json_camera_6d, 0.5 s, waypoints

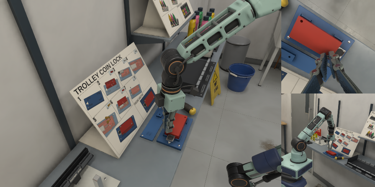R 106 129 743, 3 79 61, 35 56 -75, 8. Camera 615, -3 -79 -61
{"arm": {"position": [0.106, 0.129, 0.743], "rotation": [0.938, -0.233, 0.257, 0.345, 0.560, -0.753], "gripper": 0.008}}

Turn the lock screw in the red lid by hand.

{"arm": {"position": [0.105, 0.129, 0.743], "rotation": [0.935, -0.235, 0.263, 0.352, 0.560, -0.750], "gripper": 0.023}}
